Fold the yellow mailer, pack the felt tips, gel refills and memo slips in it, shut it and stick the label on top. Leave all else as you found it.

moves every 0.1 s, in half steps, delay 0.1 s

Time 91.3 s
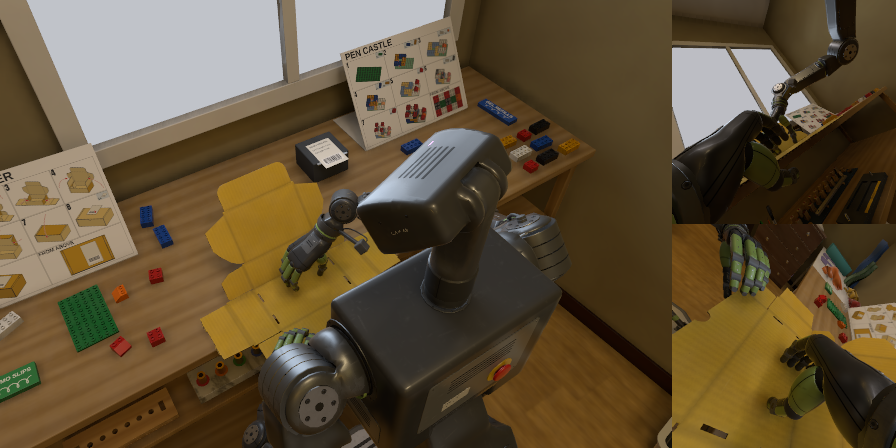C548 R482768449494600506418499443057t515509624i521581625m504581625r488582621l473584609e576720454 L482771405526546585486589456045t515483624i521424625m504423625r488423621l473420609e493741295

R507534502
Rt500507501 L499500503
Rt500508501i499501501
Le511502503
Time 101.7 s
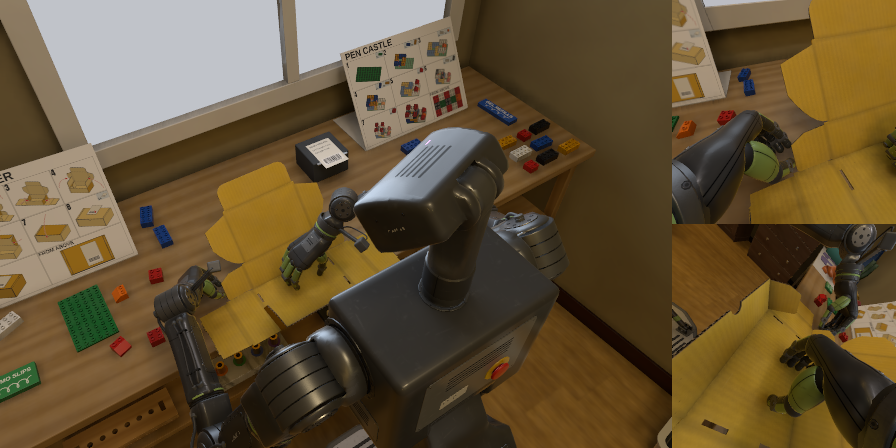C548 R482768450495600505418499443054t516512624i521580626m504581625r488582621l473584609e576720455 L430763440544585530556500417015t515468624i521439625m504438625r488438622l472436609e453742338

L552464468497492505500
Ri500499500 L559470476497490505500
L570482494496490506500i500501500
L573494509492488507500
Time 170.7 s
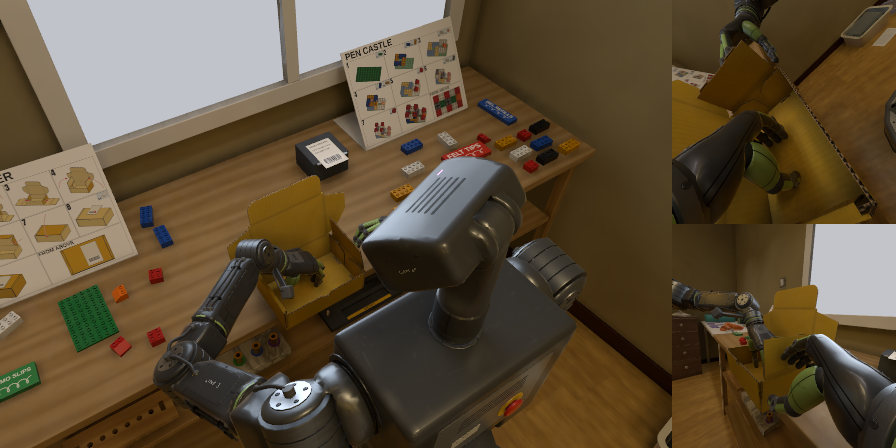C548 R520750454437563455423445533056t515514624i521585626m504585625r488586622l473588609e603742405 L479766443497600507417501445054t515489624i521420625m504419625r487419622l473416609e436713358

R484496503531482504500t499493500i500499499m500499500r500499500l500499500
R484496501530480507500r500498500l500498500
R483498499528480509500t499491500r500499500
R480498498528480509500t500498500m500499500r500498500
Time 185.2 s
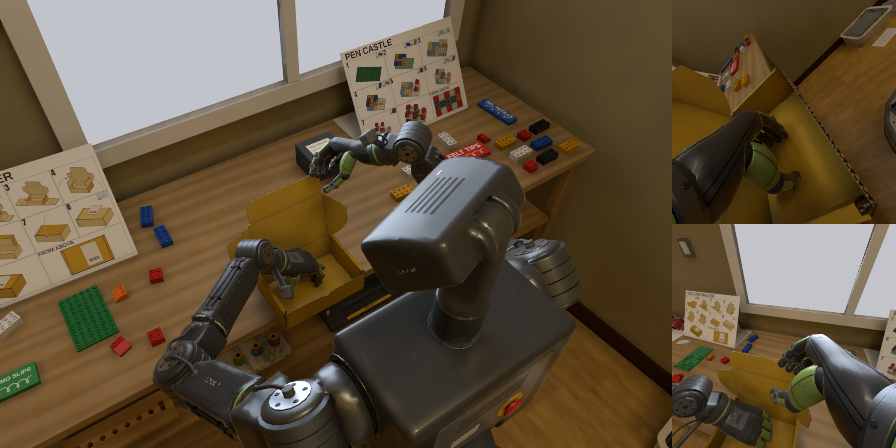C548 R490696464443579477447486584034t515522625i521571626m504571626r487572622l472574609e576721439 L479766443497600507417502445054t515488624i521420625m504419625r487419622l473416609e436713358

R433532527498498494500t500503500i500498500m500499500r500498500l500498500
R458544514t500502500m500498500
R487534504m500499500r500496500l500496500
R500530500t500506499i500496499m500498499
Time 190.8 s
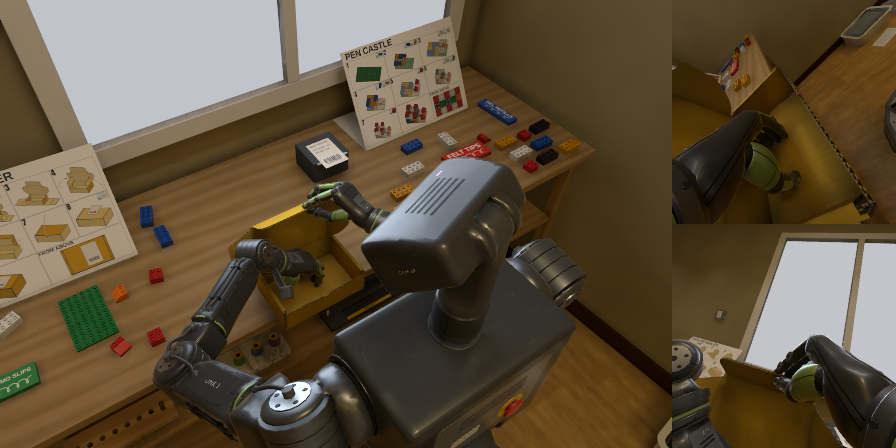C548 R485713458413542526471414542000t516539624i522552626m504552625r487551623l472550610e596743406 L479766443497600507417502445054t515488624i521420625m504419625r487419622l473416609e436713358

Rt500496500i500505500m500505500r500505500l500505500
Rt499486500i500516499m500517501r501518499l501521499
Rt500489500i499515499m500513500r501516500
Rt500493500i499509499m500508500r501510499l501513499
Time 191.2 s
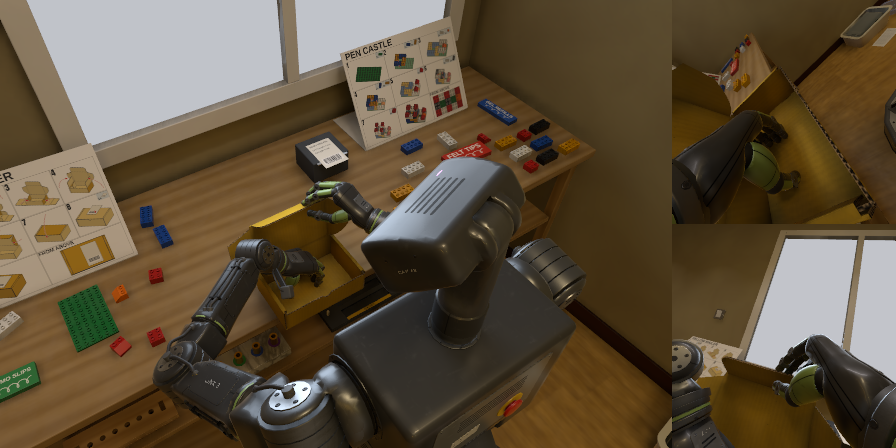C548 R485714458413543525471415543019t515530624i522563626m504563626r487563623l472564610e596744405 L479766443497600507417502445054t515488624i521420625m504419625r487419622l473416609e436713358

Rt500499500l500502499
Ri500499500r500499499
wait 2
R504496499i500499500
R527486491
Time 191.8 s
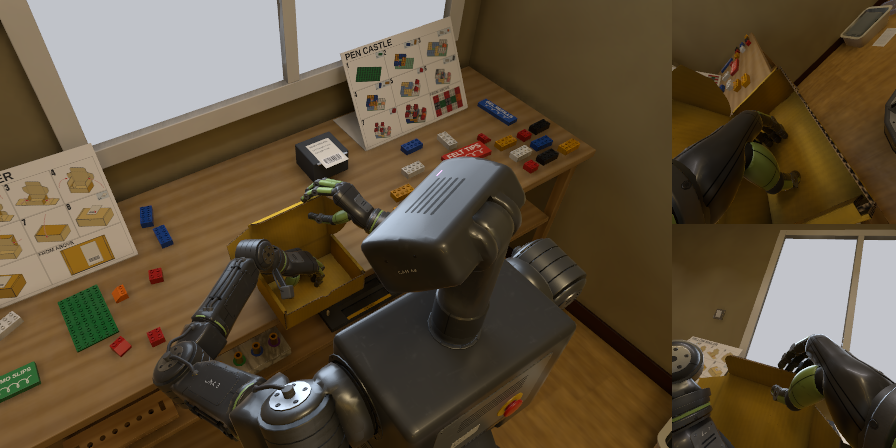C548 R485713458413543525471415543027t515526624i521568625m504567625r487568622l473570609e596744405 L479766443497600507417502445054t515488624i521420625m504419625r487419622l473416609e436713358

R547476484
R535480486
R513492494
hold
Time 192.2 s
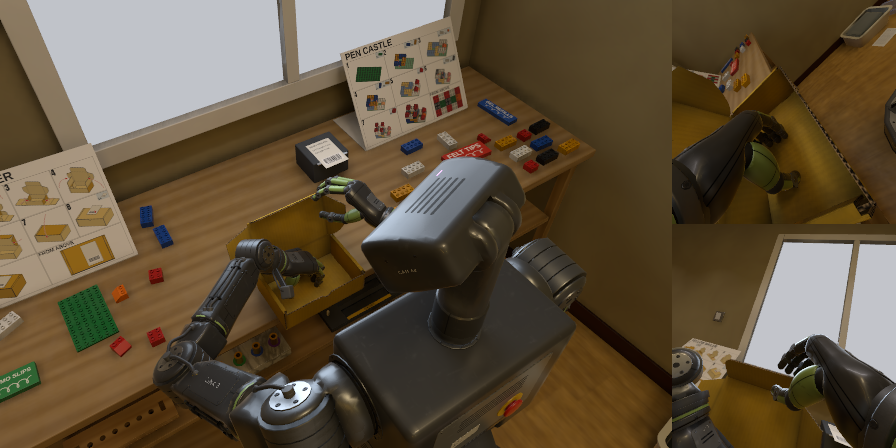C548 R492710456413542526471415543026t515526624i521567625m504568625r487568622l473570609e602743404 L479766443497600507417502445054t515488624i521420625m504419625r487419622l473416609e436713358

hold
R499520492495500485500t500488500i500512500m500512500r500512500l500509500 L498496494
R501540483490500470500t500486500i500514500m500514500l500514500 L500474494
R500546481491498465500r500511500 L501440489
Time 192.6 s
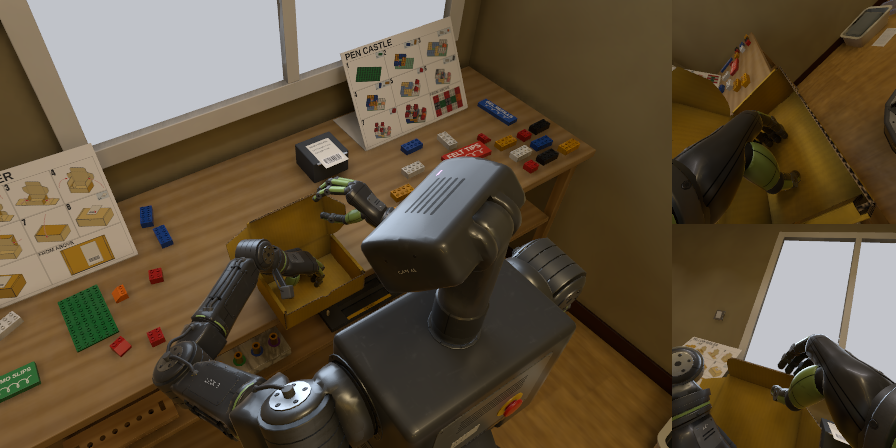C548 R492712455415547525467417544031t515524624i521570625m504570626r487570622l473572609e602743404 L479766443497600506417501445053t515487624i521419625m504419625r487419622l473416609e436713358

R500544481491498465500r500505500l500506500 L501416478t500501500i500499500
R499542484490500463500 L499408471
R496542487490500463500 L494414468
R492542490491498465500 L475440456
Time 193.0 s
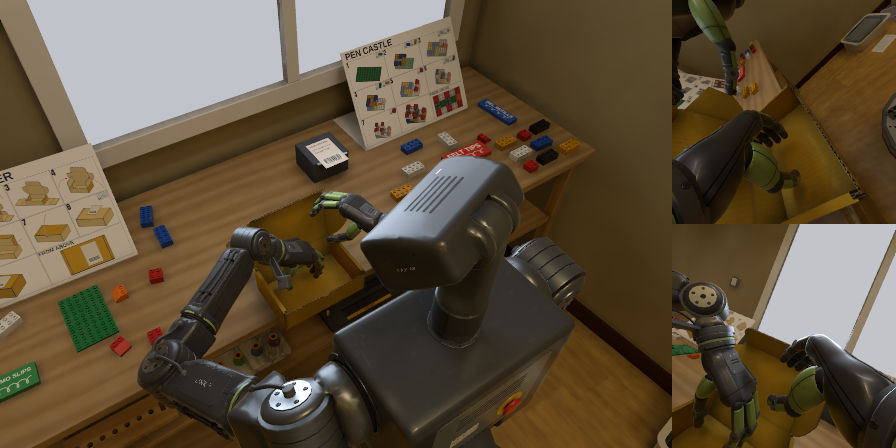C548 R493723451430569520447432550054t515513624i521581625m504581625r487582622l472584609e602742406 L479751439498600507417502445053t515487624i521419625m504419625r487419622l473416609e431708355

R491546492490498463500 L453466440e458478444
R491546492490498463500 L441478431
R489548493491500465500 L439478432
R490552495491500465500 L439480436499492498500
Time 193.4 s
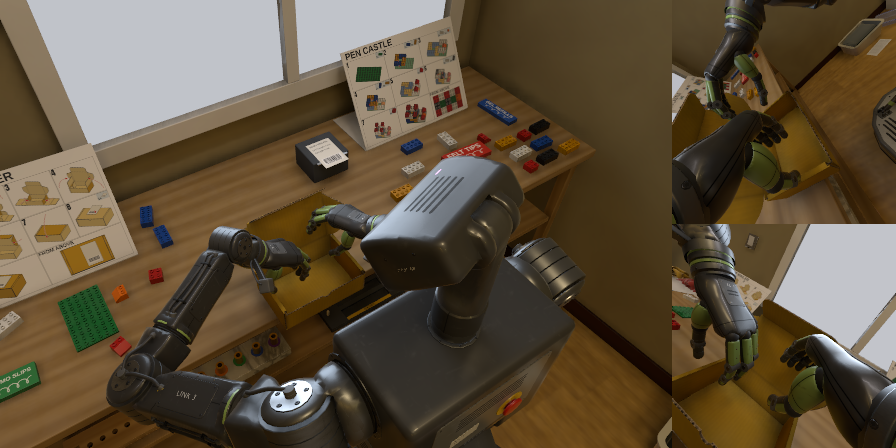C548 R492734450451586513431452554054t515512624i521581625m504581625r487582622l472584609e597740413 L470742428498600507417502445054t515487624i521419625m504419625r487419622l473416609e422703344

R488556496490498463500 L437482443499482498500
R488562496492498463500 L434482448499474498500
R485568494492500465500 L437484456499470498500
R485574494491500465500 L461490471500480500500
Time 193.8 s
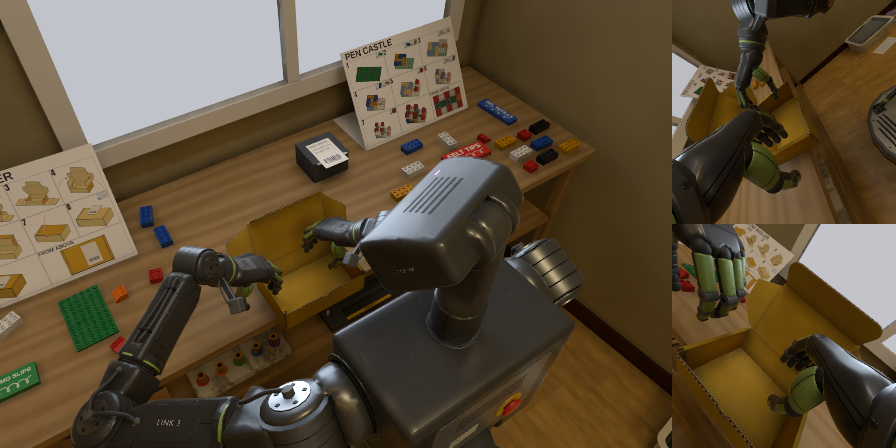C548 R490747449476597507421476556054t515512624i521581625m504581625r487582622l472584609e588739418 L457738415498600507424503435054t515487624i521419625m504419625r487419622l473416609e416700327

R485574494491498467500 L488496489
R492560496496498480500
R500542500
R504532499500502500500
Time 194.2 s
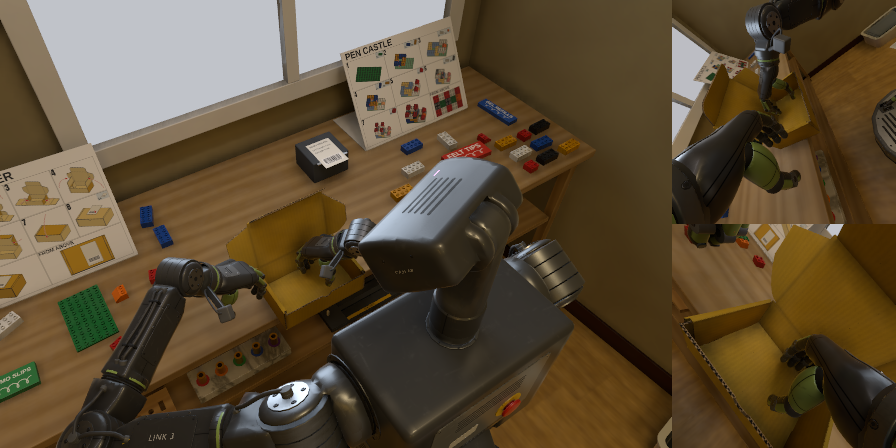C548 R488762447498600501417497556054t515512624i521581625m504581625r487582622l472584609e580739419 L451737412498600507430504429054t515487624i521419625m504419625r487419622l473416609e415698321

R504526499
R501516497500500500500
hold
hold
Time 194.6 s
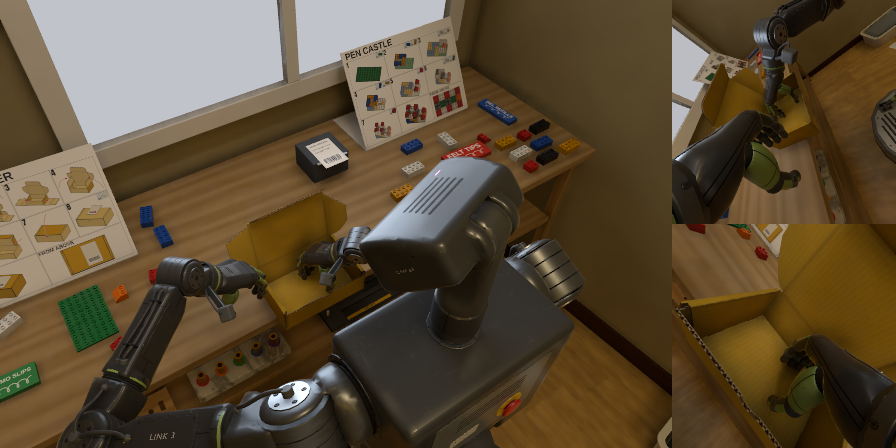C548 R488768447498600501417498556055t515512624i521581625m504581625r487582622l472584609e581740417 L451737412498600507430503429054t515487624i521419625m504419625r487419622l473416609e415698321

hold
hold
L493498511499488490500t500494500i500506500m500506500r500506500l500506500
L486498522496476480500t500498500i500502500m500502500r500505500
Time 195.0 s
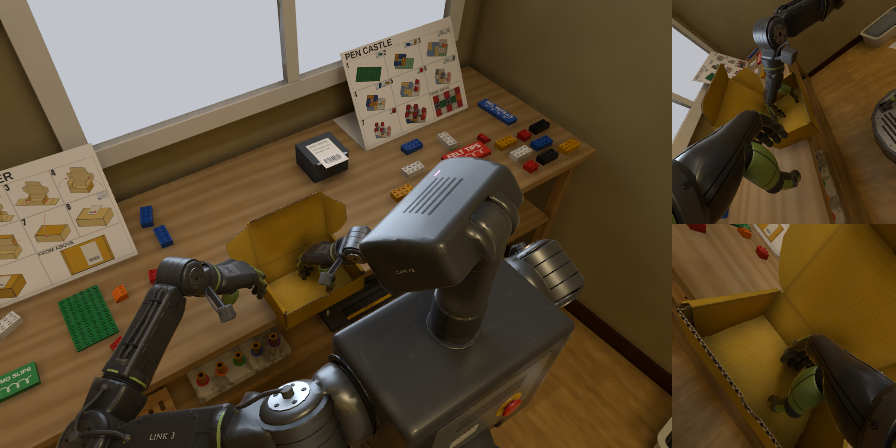C548 R488768447498600501417498556055t515512624i521581625m504581625r487582622l472584609e580740417 L451737412498600507430503429054t515487624i521419625m504419625r487419622l473416609e415698321

Rt501501501 L483498525494472477500t500488499i500506500m500502500r500505500l500506500
L485496524496472476500t500496500i500504500m500504500r500505500l500503500
L484496520496472476500t500497500i500505500r500505500l500505500
Rt501502500 L484498520497472478500t500498501i500505500m500505500r500505500
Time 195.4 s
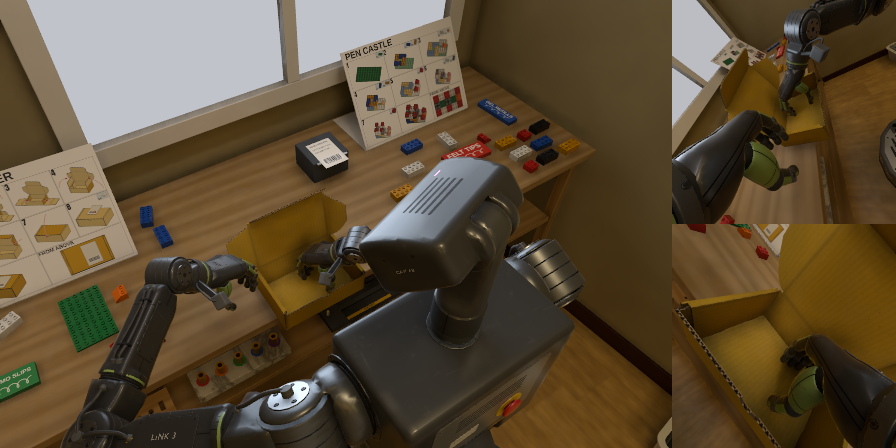C548 R488768447498600501417498556055t515512625i521581625m504581625r487582622l472584609e580740417 L448736417513599505445511417040t515479624i521424625m504423625r487425622l473423609e416700322

L484496520497472478500i500505500m500504500l499504500
L484496520496472476500t500497500m500504500e500500500
L484498520494474477500t501486496i500508498m500504499
L484498520495474478500t500499500i500501500m500502500
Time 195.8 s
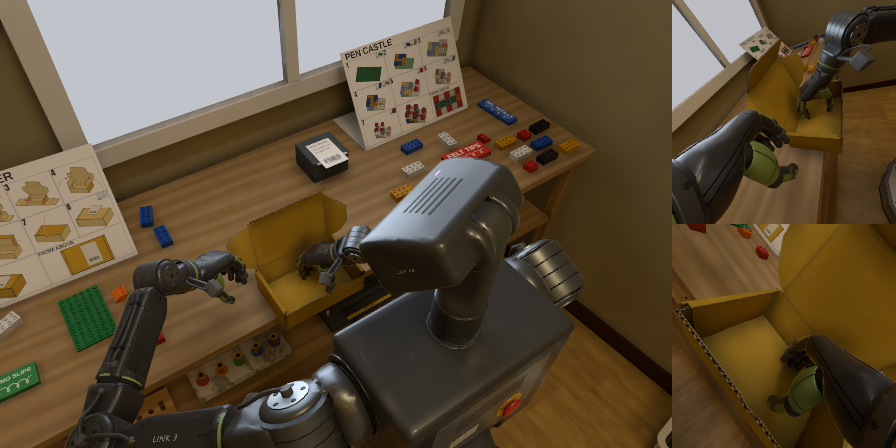C548 R488768447498600501417498556055t515512625i521581625m504581625r487582622l472584609e580740417 L445736421529595506466517407033t515477625i521430625m504429625r487430622l472428609e416701322

L484498520497472478500t500492499i500504500m500502500
L483498518497472478500t499506502i500497501m500500501
Rt501502500 L485496518496472476500
L485496518496472476500
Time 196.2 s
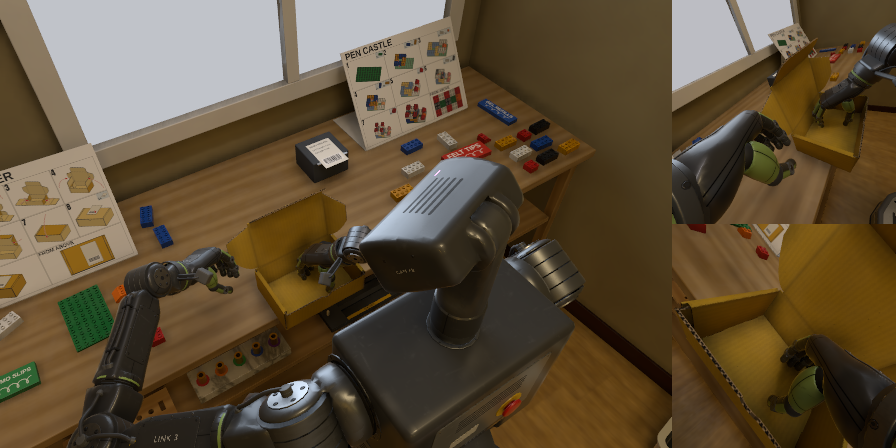C548 R488768447498600501417498556055t515512625i521581625m504581625r487582622l472584609e580740417 L441736426544589511489517402023t515470624i521434625m504432625r487430622l472428609e417702322

L483498518494474477500
L485498520494474477500i500499500
Rt502503500 L485498520495472478500
Rm501500500 L485498520495472478500
